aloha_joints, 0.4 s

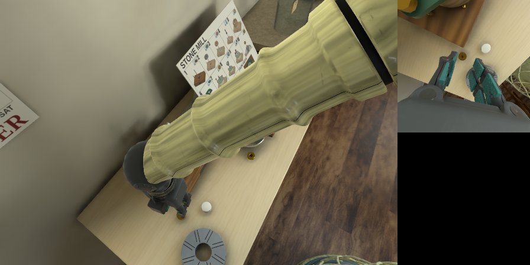R joints 142 -14 25 93 -8 -48 108, 727 118 113, 0 -1 -100, -97 -26 0, 37. Torso joints 576. Camera 525 183 675, 41 -41 -82, -80 -58 -12
[2.482, -0.241, 0.440, 1.618, -0.133, -0.837, 1.886, 0.33, 0.576]

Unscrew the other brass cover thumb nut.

[2.486, -0.237, 0.330, 1.469, -0.035, -0.986, 2.412, 0.33, 0.576]
